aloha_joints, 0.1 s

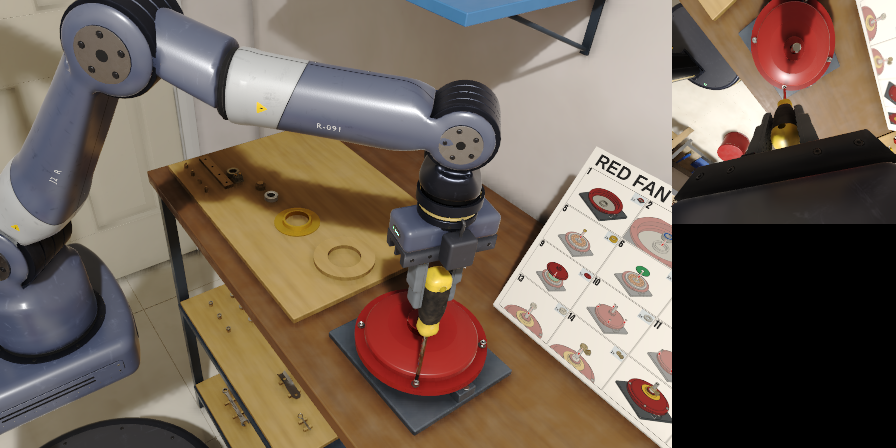R joints 46 42 52 0 87 -121, 443 -401 221, 0 0 -100, 96 -27 0, 31. Torso joints 498. Base. Camera 52 -738 715, 46 63 -62, 82 -57 3
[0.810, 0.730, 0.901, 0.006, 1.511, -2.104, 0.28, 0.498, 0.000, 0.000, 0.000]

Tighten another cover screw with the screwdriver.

[0.812, 0.728, 0.907, 0.005, 1.511, -2.629, 0.20, 0.498, 0.000, 0.000, 0.000]
